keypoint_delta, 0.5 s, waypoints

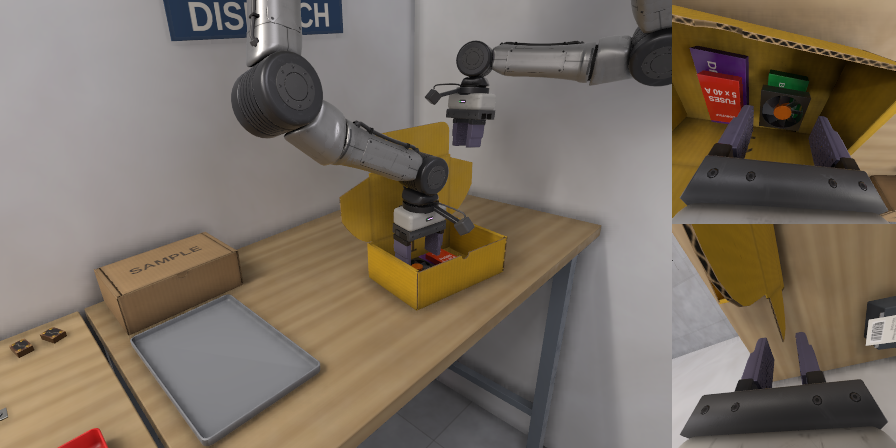R 285 221 954, -10 99 -12, -51 6 86, 30. L 144 403 771, -2 100 5, -85 0 -52, 69. Base. Camera 1321, -3 39 92, 100 6 0

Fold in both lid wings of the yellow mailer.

R500500500 L426369443492499544518500444 B500500500
